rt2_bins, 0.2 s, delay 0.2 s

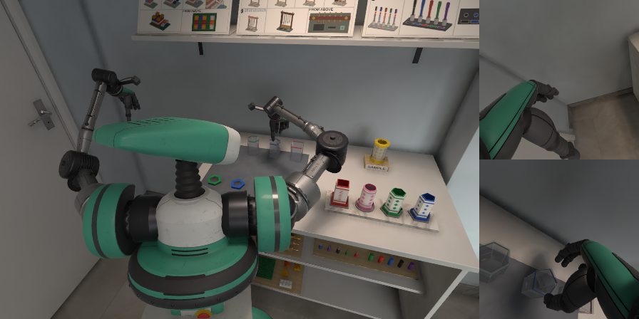R 703 -300 124, 0 1 -100, 90 -44 0, 58, tips 15 10 124, 24 83 125, 6 83 125, -10 40 66, -22 39 59. L 668 323 289, 0 0 -100, -100 0 0, 96, tips 15 12 123, 21 -106 124, 4 -106 125, -13 -107 122, -28 -104 102. Base. Camera -385 -145 784, 81 2 -59, -1 -100 -5

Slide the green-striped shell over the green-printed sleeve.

0 128 128 128 128 128 128 101 128 128 128 128 128 128 128 128 128 128 128 128 128 128 128 128 128 128 128 128 128 0 128 128 128 128 128 128 128 128 128 128 128 128 128 128 128 128 129 128
